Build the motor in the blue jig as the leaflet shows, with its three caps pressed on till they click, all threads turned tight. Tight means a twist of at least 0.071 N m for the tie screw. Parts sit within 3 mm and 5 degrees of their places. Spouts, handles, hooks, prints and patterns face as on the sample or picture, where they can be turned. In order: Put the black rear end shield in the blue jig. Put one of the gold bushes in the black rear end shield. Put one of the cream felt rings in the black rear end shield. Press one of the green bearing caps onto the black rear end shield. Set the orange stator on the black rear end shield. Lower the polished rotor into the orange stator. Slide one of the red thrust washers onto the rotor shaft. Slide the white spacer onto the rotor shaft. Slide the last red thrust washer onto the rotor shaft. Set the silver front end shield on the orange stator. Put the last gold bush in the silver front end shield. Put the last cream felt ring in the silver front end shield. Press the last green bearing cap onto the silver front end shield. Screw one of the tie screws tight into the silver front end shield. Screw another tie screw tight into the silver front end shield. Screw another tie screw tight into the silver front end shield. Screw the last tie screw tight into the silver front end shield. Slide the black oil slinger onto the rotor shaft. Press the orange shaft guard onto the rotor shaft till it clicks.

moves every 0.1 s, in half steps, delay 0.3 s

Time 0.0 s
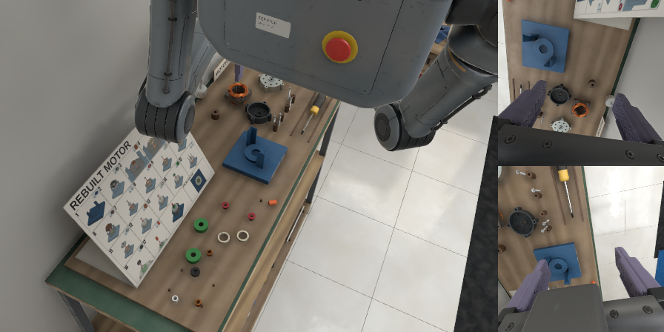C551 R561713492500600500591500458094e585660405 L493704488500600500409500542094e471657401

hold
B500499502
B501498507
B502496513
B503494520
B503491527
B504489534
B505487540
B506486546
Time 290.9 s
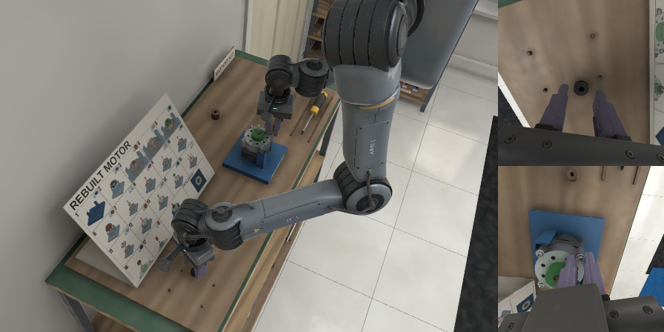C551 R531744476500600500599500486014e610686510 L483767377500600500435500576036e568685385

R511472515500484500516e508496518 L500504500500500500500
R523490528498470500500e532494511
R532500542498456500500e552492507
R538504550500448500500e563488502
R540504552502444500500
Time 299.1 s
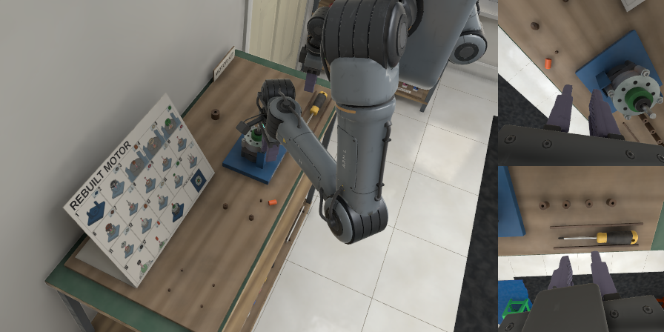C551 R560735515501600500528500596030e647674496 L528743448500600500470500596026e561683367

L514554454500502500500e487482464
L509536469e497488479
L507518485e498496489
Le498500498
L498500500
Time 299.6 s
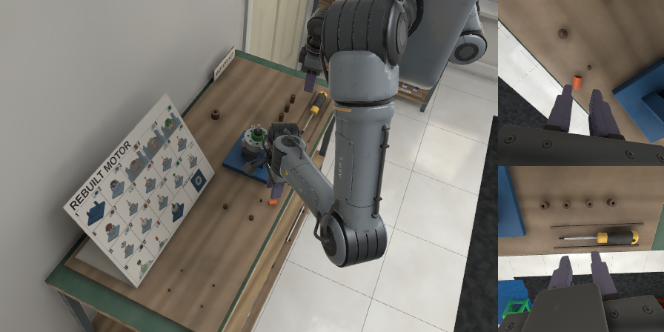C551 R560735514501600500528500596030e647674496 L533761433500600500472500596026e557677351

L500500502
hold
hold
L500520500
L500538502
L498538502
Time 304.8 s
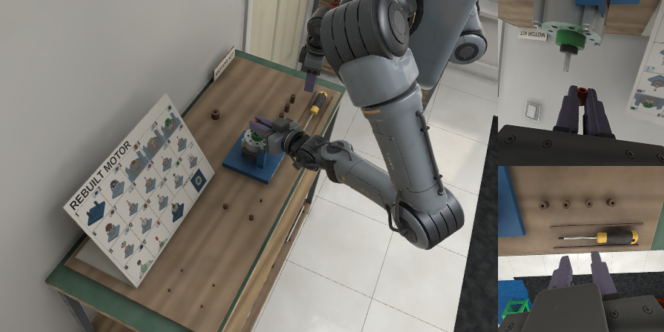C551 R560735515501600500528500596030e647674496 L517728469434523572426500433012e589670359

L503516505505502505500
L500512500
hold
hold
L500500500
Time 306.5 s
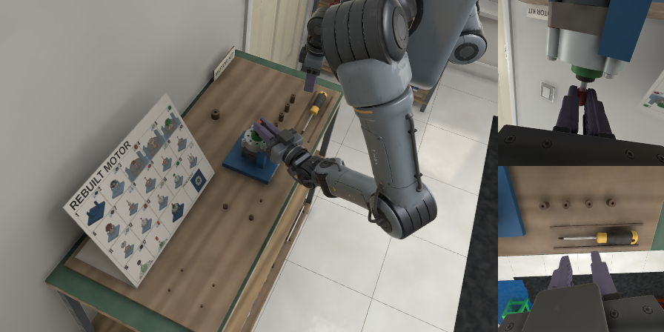C551 R560735515501600500528500596030e647674496 L520735473436500576424500436012e582677367

L502524498497500497500
L503526497495500495500
L503536495491500494500
L506542493490500492500
L506544493
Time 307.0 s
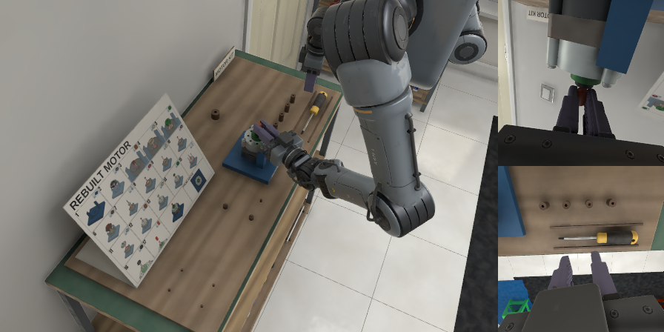C551 R560735515501600500528500596030e647674496 L520737474435500576424500435012e582677369

hold
R502500500 L502500500500500500500
hold
hold
hold
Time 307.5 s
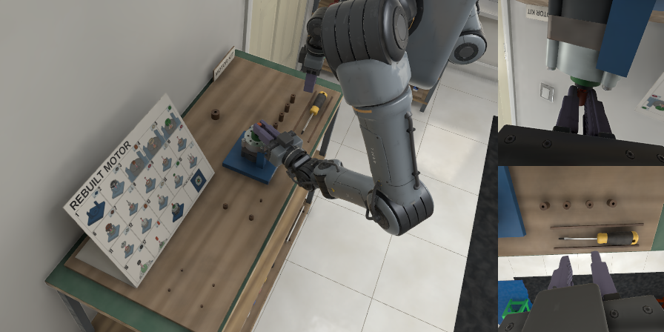C551 R560735515501600500528500596030e647674496 L520737474435499576424500435012e582677370

hold
L502498500
L500496502502500500510
L500496502502500500508
hold
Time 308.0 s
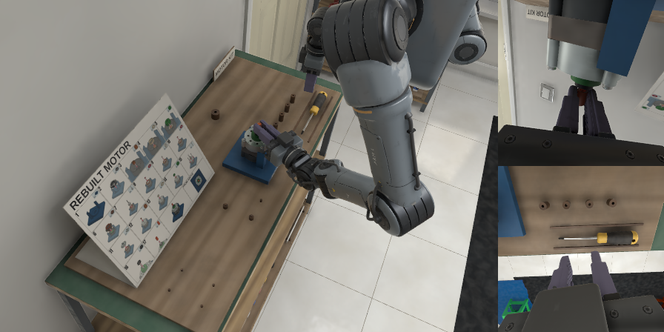C551 R560735515501600500528500596030e647674496 L520737474435499576424500435012e582678369

hold
hold
hold
L503500497
L511498486
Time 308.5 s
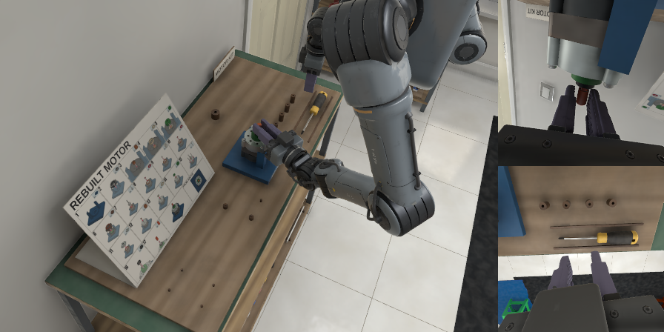C551 R560735515501600500528500596030e647674496 L520736474435499576424500435020e582677369

L520496474
L526494465
L528492459500500500519
L517490453
L504490446
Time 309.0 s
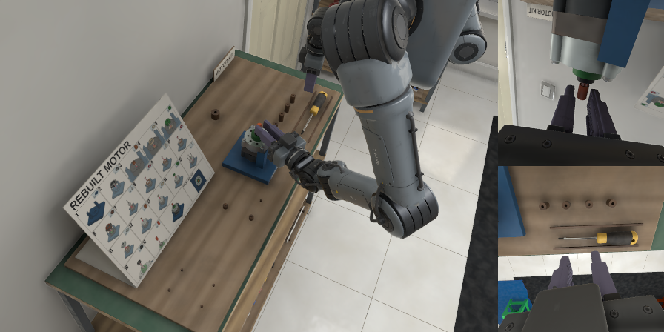C551 R560735515501600500528500596030e647674496 L523736471435499576424500435020e583676367

L494490437
L491488432
L492490443
L495494460
L496496481
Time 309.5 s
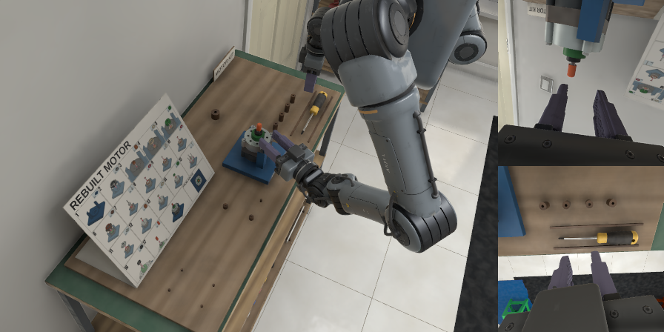C551 R560735515501600500528500596030e647674496 L526733457435499576424500435039e586670356

hold
hold
hold
hold
hold
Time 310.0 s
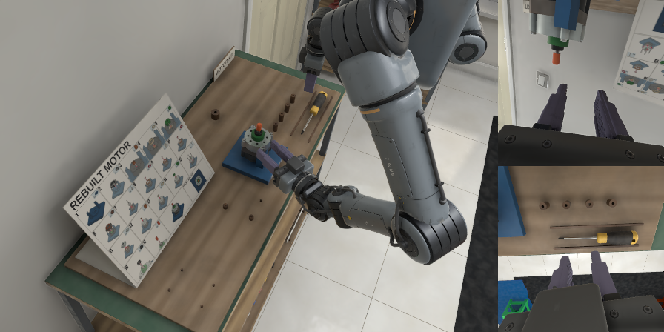C551 R560735515501600500528500596030e647674496 L525731448435499576424500435039e586666350

hold
hold
hold
hold
hold
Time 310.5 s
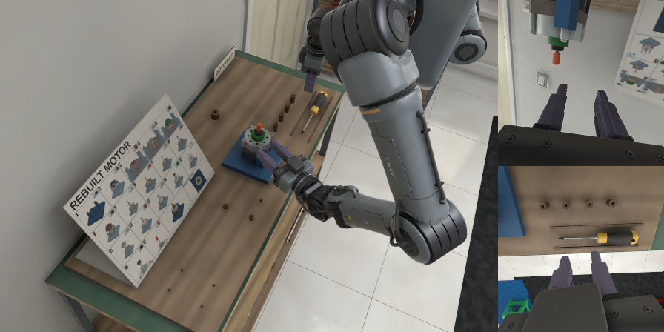C551 R560735515501600500528500596030e647674496 L525731448435499576424500435039e586666350

hold
hold
hold
hold
hold
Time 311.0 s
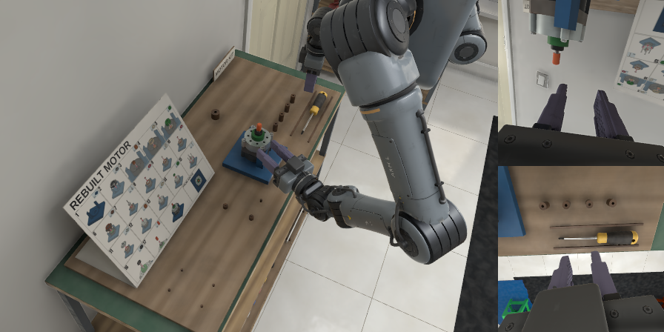C551 R560735515501600500528500596030e647674496 L525731448435499576424500435039e586666350

done
